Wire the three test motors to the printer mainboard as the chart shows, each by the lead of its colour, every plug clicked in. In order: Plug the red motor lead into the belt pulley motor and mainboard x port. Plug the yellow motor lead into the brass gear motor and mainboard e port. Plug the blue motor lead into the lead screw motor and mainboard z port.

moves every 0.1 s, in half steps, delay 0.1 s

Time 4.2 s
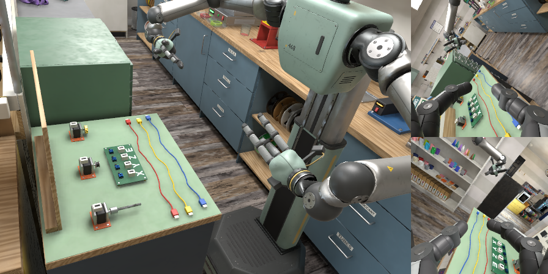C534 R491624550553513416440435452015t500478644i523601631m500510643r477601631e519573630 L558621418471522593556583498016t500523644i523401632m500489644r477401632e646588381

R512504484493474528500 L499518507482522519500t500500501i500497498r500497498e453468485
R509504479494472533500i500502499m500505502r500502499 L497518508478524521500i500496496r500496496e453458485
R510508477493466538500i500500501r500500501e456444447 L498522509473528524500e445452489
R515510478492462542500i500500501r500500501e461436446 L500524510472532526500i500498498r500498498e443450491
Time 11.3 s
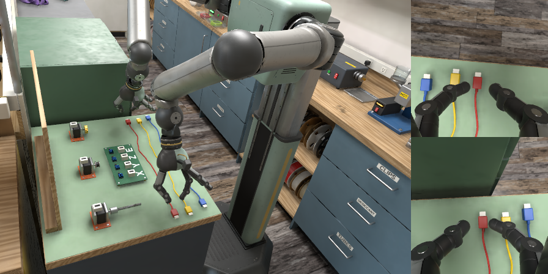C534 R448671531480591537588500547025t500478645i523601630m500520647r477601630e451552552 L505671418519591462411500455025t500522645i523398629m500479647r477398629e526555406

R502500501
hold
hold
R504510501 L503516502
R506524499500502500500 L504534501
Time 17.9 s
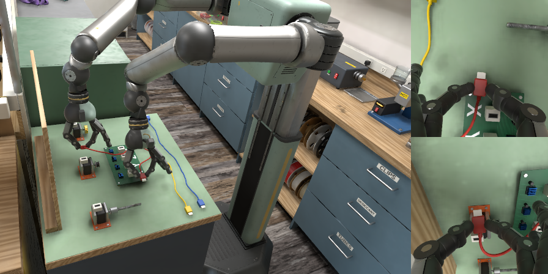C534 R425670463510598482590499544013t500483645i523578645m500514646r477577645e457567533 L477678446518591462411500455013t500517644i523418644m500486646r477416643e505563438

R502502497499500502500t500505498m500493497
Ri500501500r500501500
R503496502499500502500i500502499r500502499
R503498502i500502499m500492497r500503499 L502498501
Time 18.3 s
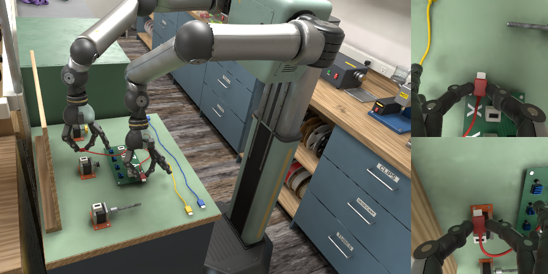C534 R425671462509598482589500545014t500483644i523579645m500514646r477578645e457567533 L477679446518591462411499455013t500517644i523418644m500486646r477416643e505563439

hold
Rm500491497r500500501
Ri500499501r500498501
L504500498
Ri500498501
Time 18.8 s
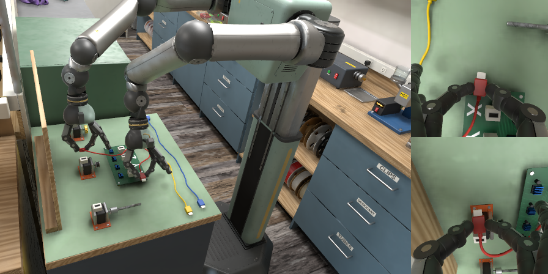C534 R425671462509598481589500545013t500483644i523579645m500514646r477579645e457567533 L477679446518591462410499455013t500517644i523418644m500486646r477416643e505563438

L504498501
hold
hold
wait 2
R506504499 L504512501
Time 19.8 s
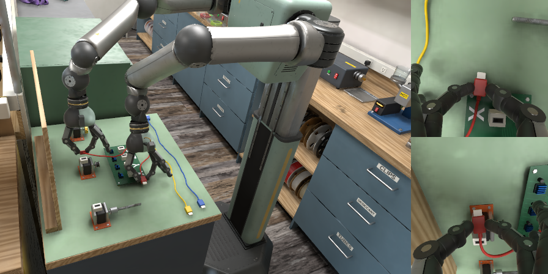C534 R426674460509598481589500545013t500483644i523578645m500514646r477578645e459569531 L477683447518591462410499455013t500517644i523418644m500486646r477416643e505567440

R504510498 L504508501t500493498i500501500m500510497
R503508500 L504510501t500492497m500512495
R504506498 L501508498t500493497i500502500m500510496
R507506498 L500506500t500492497i500503501m500512495
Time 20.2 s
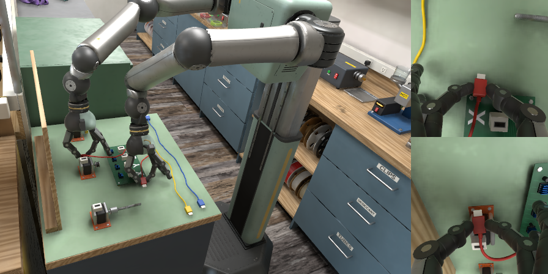C534 R426676460509598481590500545013t500483644i523578645m500514646r477578645e460571530 L478684446519591462410500455013t500517644i523419644m500486646r477415643e505568440

R507508498t500507498m500489496 L503506500t500491497m500515494
R504506498t500506498m500490496 L503506500500500500500t500489496m500519492
R502502497m500491497r500499500 L503502500t500486495m500523490
R502500497t500507498m500489496 L502484501502500501500t500485494m500525488
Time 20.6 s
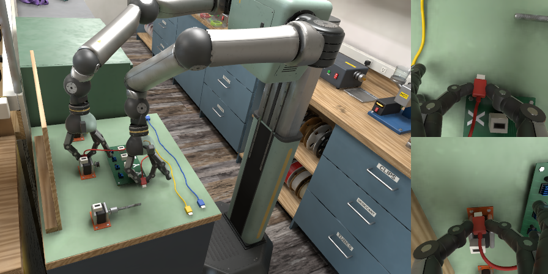C534 R427678459509598481590500545013t500483644i523578645m500514646r477578645e460572529 L478684446519591462411500455012t500516644i523422645m500486645r477415642e505568440

R504496498t500508497m500487495 L500460500505500504500t500482492m500529485
R504480501t500510496m500485494 L495442503512500507500t500479490m500531482
R506460499t500513495i500501499m500480491r500502500 L491440511521500509500t500484493i500501501m500524488
R507442495498502499500t500519491i500502499m500472485r500502499 L487456513528500512500t500487495i500502501m500519492r500496498
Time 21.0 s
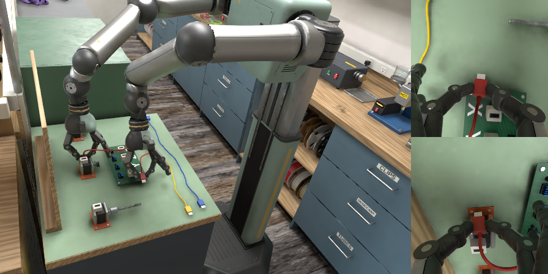C534 R426675459509598481590500545013t500483644i523578645m500514646r477577645e459569530 L476676447516594469411500455011t500516644i523422645m500487645r477416643e508559431

R510436487500500497500t500513495i500500499m500480491r500500501 L484478513533498513500t500489496m500517493
R515450471498500493500t500512495i500499500m500482492r500499500 L482492513534498512500t500486494i500501500m500522490
R522472459497500490500 L482496513533500513500t500489496m500518492
R520494462497500490500r500499500 L482496513534500515500t500487495i500499499m500520491
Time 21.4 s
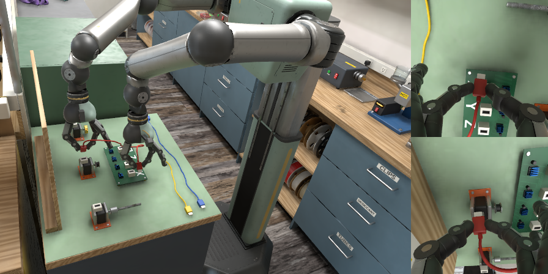C534 R429664454512597480590498544012t500484644i523577645m500514646r477578645e461565527 L472672451507599492411503455012t500516644i523424646m500486646r477412641e516557417

R516506474 L483496512534500515500t500489496m500518492
R510506487500500497500 L484498513533500513500t500486494m500522489e536512455
L484502513528500512500t500487495m500520491e529516464
L488506511521500509500t500488495m500518492r500501500
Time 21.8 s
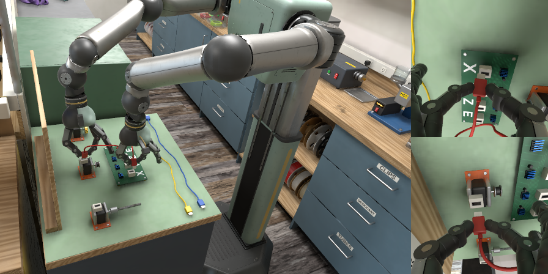C534 R431665448516597479589495544012t500484644i523577645m500514646r477578645e465568521 L468672454497599516411505455012t500516644i523423645m500486646r477412641e524560407

L491510508515500507500
L495506506509500505500r500501501
R503500505 Lr500504502
hold
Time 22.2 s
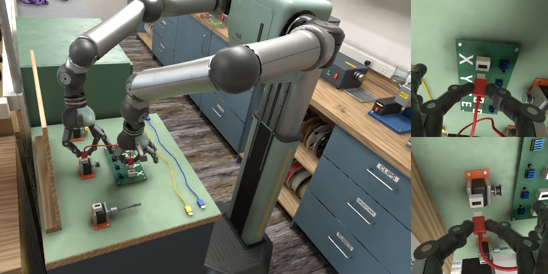C534 R431665449516597479589495544012t500484644i523577645m500514646r477578645e464568521 L466674455493596526411505456012t500516644i523423645m500486646r477413641e526563405

R503498505 Lr500501500
Lr500502501
Lr500503501
R502498507 L500498503
R504498508
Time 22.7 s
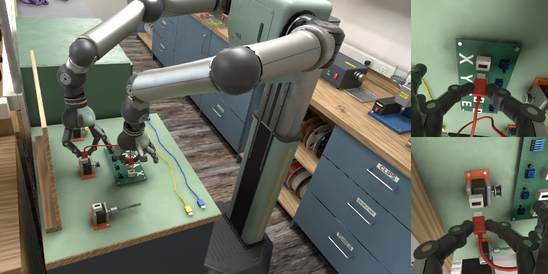C534 R431665449516597479589495544012t500484644i523577645m500514646r477578645e464568522 L466674455493596526411505456012t500516644i523423645m500486646r477419644e526563405

Lr500503501
hold
hold
hold
hold
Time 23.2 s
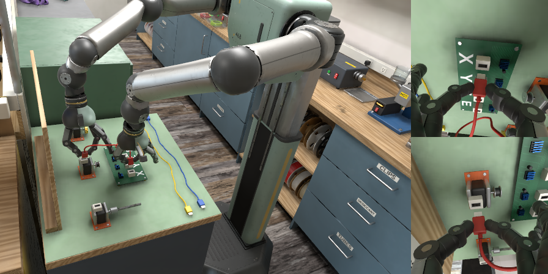C534 R431665449516597479589495544012t500484644i523577645m500514646r477578645e464568522 L466673455493596526411505456012t500516644i523423645m500486646r477422645e526563405

R500500510 L504498498503500502500
R498500516499500502500 L505500494505498504500
R496502517499502502500 L507502491508498503500
R496502515 L506502489509498505500
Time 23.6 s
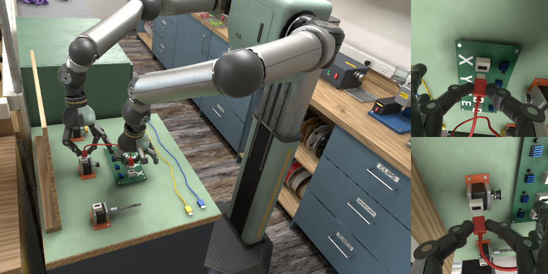C534 R430666451515597479590496544012t500484644i523577645m500514646r477578645e462567525 L466674454491595529411505455012t500516644i523423645m500486646r477422645e529564402

R498502509 L506502489508498506500
R503502502 L506502492506498505500
R506504499 L504502498
R506504499 L502502504
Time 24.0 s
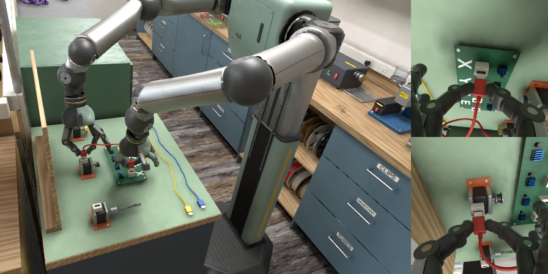C534 R429667451515597479590495544012t500484644i523577645m500514646r477578645e462568525 L467675452488594533411505454012t500516644i523423645m500486646r477422645e533565399

R506504499 L499504507
R504502501 L498504506
R503502502 L499504504
R503504505 L499504504
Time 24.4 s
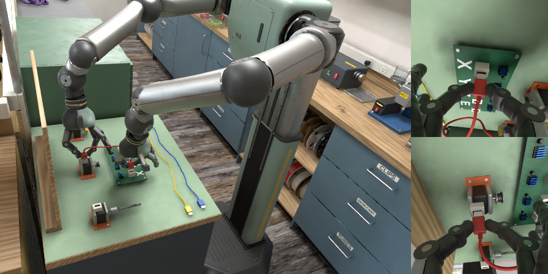C534 R430668451515596479590495544012t500484644i523577645m500514646r477578645e463569523 L467676453488594533411505454012t500516644i523423645m500486646r477422645e532566400

R502504507 L502504504
R503504510t500515494m500478490 L502504504
R500504513501500498500t500517493m500474487 L503504500
R498504516501498498500t500520491m500470484 L505502497501500498500
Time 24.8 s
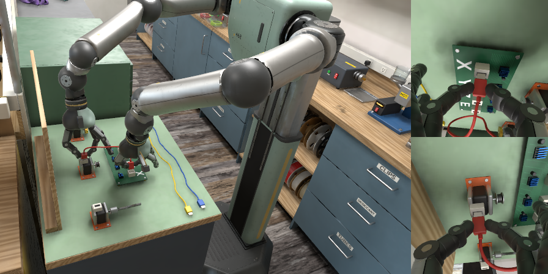C534 R429668451516596479590495544012t500484644i523577645m500514646r477578645e463569524 L467677453488594533411504454012t500516644i523423645m500486646r477422645e532567400

R498506516t500522489m500467481 L508502493t500486494m500522490
R498506516t500525487m500464478 L507502491t500483493m500526487
Rt500526486m500462476 L507504491498502499500t500481491m500529484
Rt500525487 L506504492t500478489m500533481
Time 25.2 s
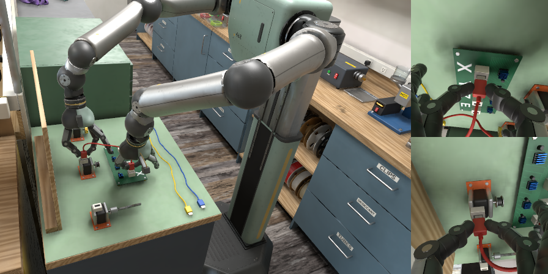C534 R429668452516596479589495545011t500485644i523577645m500514646r477578645e463569524 L467677451488593534411505455012t500516644i523423645m500487646r477422645e533567399

L507504495t500476488m500536478
Lt500475487m500537476
hold
hold
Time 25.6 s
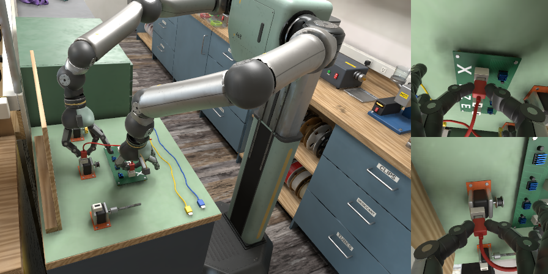C534 R429668452516596478589495545011t500485644i523577645m500514646r477578645e463569524 L468677451488593534411505455011t500516644i523423645m500487645r477422645e533567399

hold
R501506511503500500500
R501508508504500498500 L503504500501500496500
R502508507504500495500 L503506500
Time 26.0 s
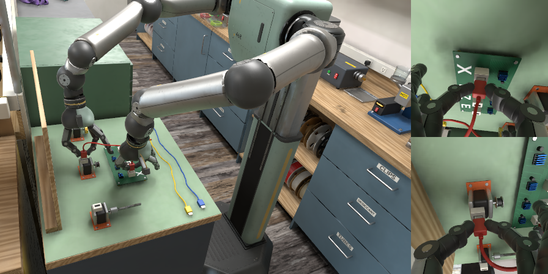C534 R429669453517596479589494545011t500485644i523577645m500514646r477578645e463570523 L468677451489593534411506455011t500515644i523423645m500487645r477422645e533567399

R503512505504500495500 L503510500
R502516507 L503516500
R504518508 L504520498
R503522510 L504522498
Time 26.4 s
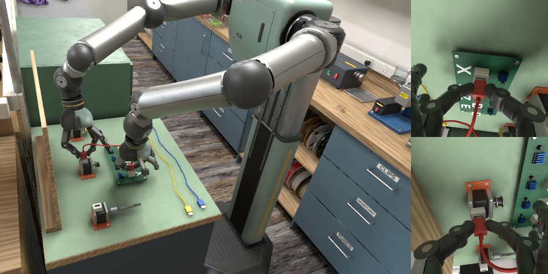C534 R429669452519596480589492545011t500485643i523577645m500514646r477578645e466572520 L467678451489593535411506455011t500515643i523423645m500487645r477422645e532568400

R501524511 L505522497498500496500
R503524510 L505520497
R504518508 L505518497
R504518508
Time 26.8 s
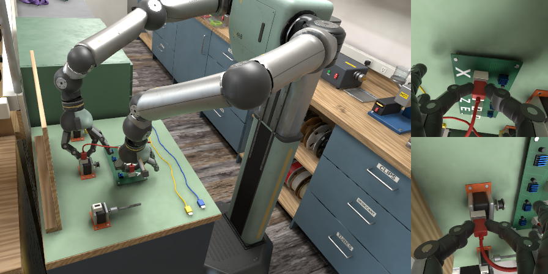C534 R428670453519596480589492545011t500485643i523577645m500514645r477578645e467573519 L467679451490593535411507456011t500515643i523423645m500486645r477422645e532568400

hold
hold
hold
hold
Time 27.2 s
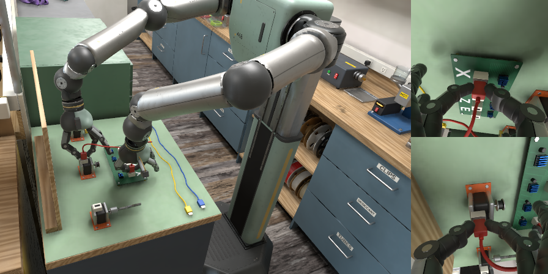C534 R428671453519596480589492545011t500485643i523577645m500514645r477578645e467574519 L467679451490593535411507456011t500515643i523423645m500486645r477422645e532568400

hold
R505508507 L504508501
R505500507t500524488i500501500m500463477 L504500501t500482492m500529485
R503498505t500517492i500506498m500471485r500507497 L503500502t500493497m500511496
Rt500504499i500517491m500490496r500514492 L503500502t500500499m500501500
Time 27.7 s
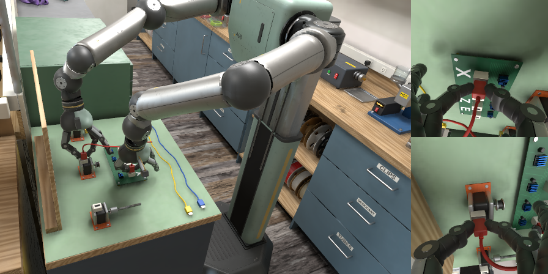C534 R428670453519596480589491545011t500485643i523579644m500514646r477579645e466573520 L467679451491593535411508455012t500515643i523423645m500486645r477422645e532568400

Rt500494501i500518489m500504500r500520487 Lt500501500m500501500
Rt500492502i500519487m500506501r500516489 Lm500500499
Rt500492502m500507501 Lt500501500m500500499
Rt500495501r500506496 Lt500502500i500497499m500498500r500497499
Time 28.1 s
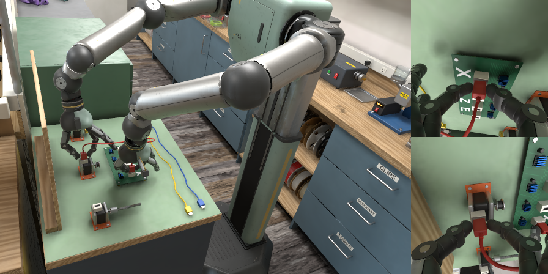C534 R428670453519596481589491545022t500479645i523601631m500519646r477598633e466572520 L468679451491593534411508455015t500517644i523423645m500484645r477422645e532568400

Rt500498500m500502500r500504497 Lm500498500
R505494507r500503498 L503494500m500498500
R503478512t500501500m500499500 L505478497
R499458517502500501500r500501499 L506456492497500500500
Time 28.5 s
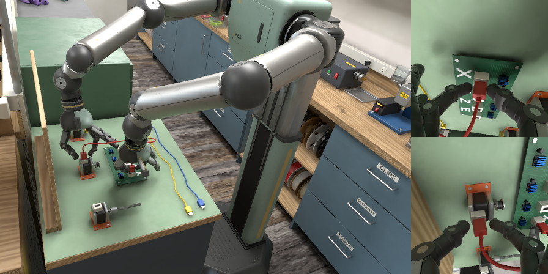C534 R428669453519596481589491545026t500477645i523602629m500521647r477602629e465571521 L468677450491593534411508455019t500519644i523420644m500482645r477419644e533567399

R495436522506500505500 L511434486494500498500i500494497r500495497
R496424530511500509500 L515418481491500495500t500501501i500489494m500499501r500490494e508438493
R504424549515500510500r500502498 L518406474488500496500t500502501i500486492r500486492
R516438569518500509500 L525406472485500493500i500487491m500498501r500485490
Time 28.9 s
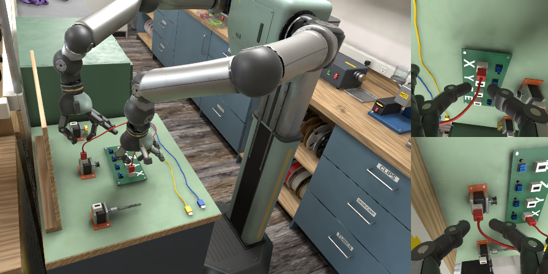C534 R427654459513598488589493544025t500478645i523603629m500521647r477600631e460557528 L470660445492596528411506455021t500520644i523411639m500481646r477410639e536554396

R531466583520500511500 L545430469477500490500t500502501i500488492r500489492
R539488592518498512500 L565454467470502486500i500491493
R544500596517498511500 L579480465466502485500r500496496
R545502595518500509500r500503497 L583498466466502485500t500501500r500497497
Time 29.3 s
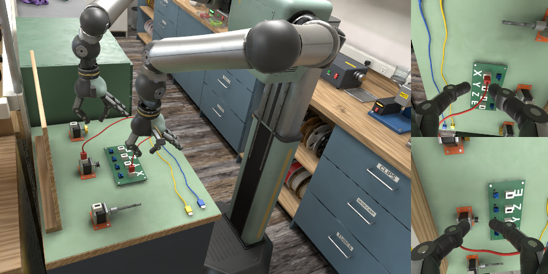C534 R434650478504600501590496544025t500478645i523603629m500521647r477600631e454548543 L483650437500600509411504455023t500521645i523399630m500480646r477400632e540543396

R545502595520500511500e490478541 L584504465466500485500i500499499r500497497e489476514
R545502592520498511500e494476536 L586506463464500484500r500497498
R545502595518498512500 L586514463464502484500
R545502595518500512500e499476527 L583528466466502485500r500496497
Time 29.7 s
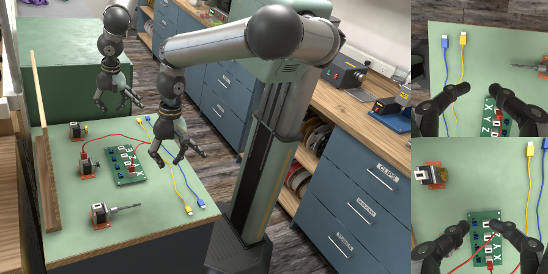C534 R443650499496599515589497545025t500478645i523603629m500521647r477600631e452543553 L501651428511598483411502455024t500522645i523398629m500480646r477399631e538539399

R543502593518500509500e503470515 L570548474472500488500r500498498
R543506593518500509500e503478512 L556566478477500490500
R541520586518500509500 L538576484483500492500
R536536580515500510500 L526576490488500496500r500498498
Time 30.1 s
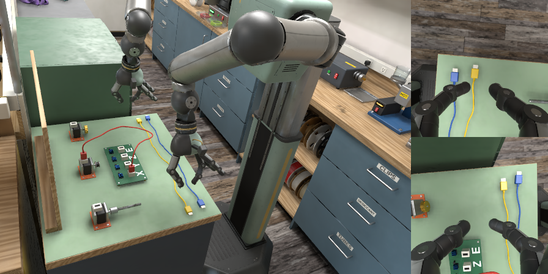C534 R452652519488596527590499544025t500478645i523603629m500521647r477600631e452539557 L513664423518593466411501455024t500522645i523398629m500480646r477400631e530548402

R530552568514500508500 L519564492491502498500r500497497
R526564554511500506500 L514546496
R522568543509500505500 L508524499497500500500
R520566536509500505500
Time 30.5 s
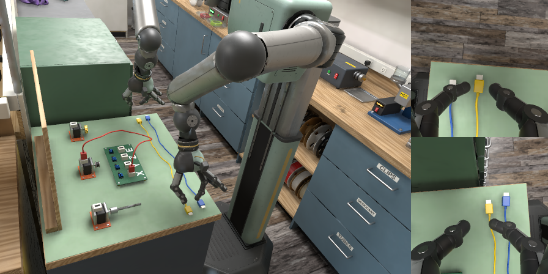C534 R457665531483592535590500545025t500478645i523603629m500521647r477600631e450548555 L516675421518591462410500456024t500522645i523398629m500480646r477400631e527556404

R516556528
R511540522503498502500
R506522512e502512488
Re502500491
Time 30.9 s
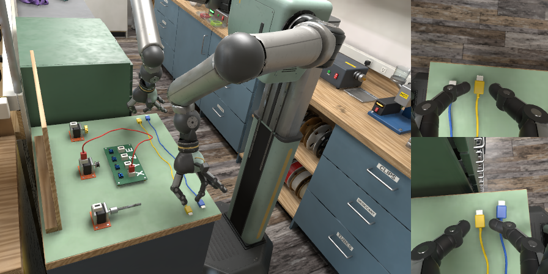C534 R460674536481591538589500545025t500478645i523603629m500521647r477600631e450555552 L516675421518591462410499455024t500522645i523398629m500480646r477400631e527556405

hold
hold
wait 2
R503500500
R501500498
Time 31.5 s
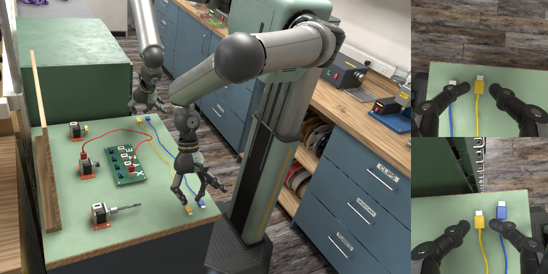C534 R460674536481591538589500545025t500478645i523603629m500521647r477600631e450555552 L516675421518591462410500455024t500522645i523398629m500480646r477400631e527556405

R501498498
hold
hold
hold
R502512501500502500500 L502512504
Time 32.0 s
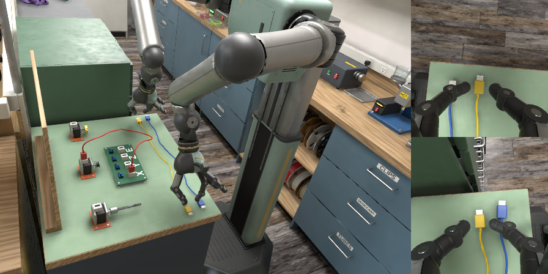C534 R460674535481591538589500545025t500478645i523603629m500521647r477600631e451555551 L516675421518591462410500455024t500522645i523398629m500480646r477400631e527556405

R500524500 L499524507500502500500
R500528500 L498526506500504500500
R500524500 L496524505
R503522502 L499522504500502500500
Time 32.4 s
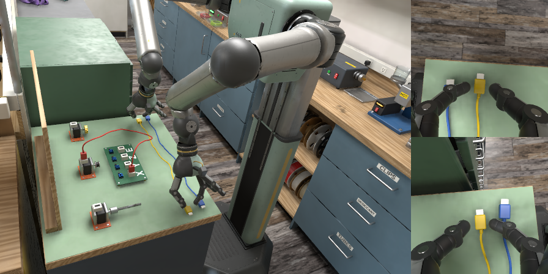C534 R459680535482591538590500544025t500478645i523603629m500521647r477600631e451560550 L516680422518591462410500457024t500522645i523398629m500480646r477400631e525561406

R503520502 L502520501
R502518501 L502518501
R503516500 L502516501
R501510498 L502510501
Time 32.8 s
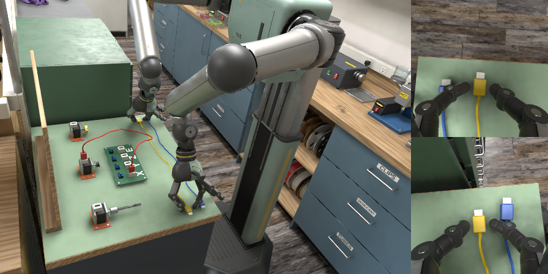C534 R459684535481591538590500544025t500478645i523603629m500521647r477600631e451563549 L516685423518591462409500457024t500522645i523398629m500480646r477400631e524564407

R502506501 L502504501e494502508
hold
Rt500499500
hold
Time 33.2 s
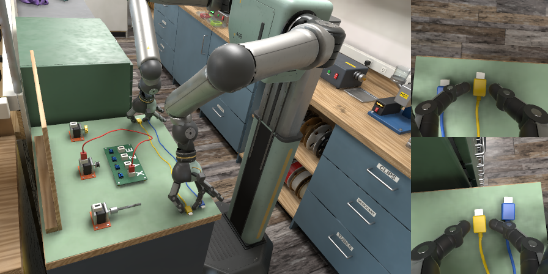C534 R459684535481591538590500545024t500478645i523603629m500521646r477600631e451563549 L516685423518591461409499458024t500522645i523398629m500480646r477400631e523564408

Rt500504500m500497500r500502498 Lt500497500m500503500r500498498
Rt500505500m500495500 Lt500496500m500504500
hold
Rt500505500m500495500 Lt500495500m500504500r500497497
Rt500506498m500492497 Lt500498500m500501500
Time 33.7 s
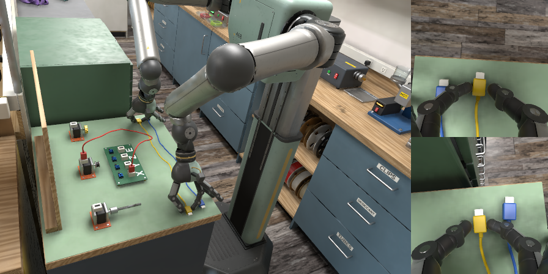C534 R459684535481591538590501544018t500481645i523603629m500516647r477599632e451563549 L515685422517591461410499457019t500520645i523398629m500483646r477401632e523563408

Rt500517493i500497503m500477489r500500499 Lt500490496i500502502m500515494r500498498
Rt500520492i500494505m500474487r500496503 Lt500480491i500506505m500528486r500501501
R506502502t500519492i500494505m500477489r500494505 Lt500477489m500531483r500504503
Rt500519492i500494505m500476488r500495504 Lt500479491i500506505m500528485r500506505
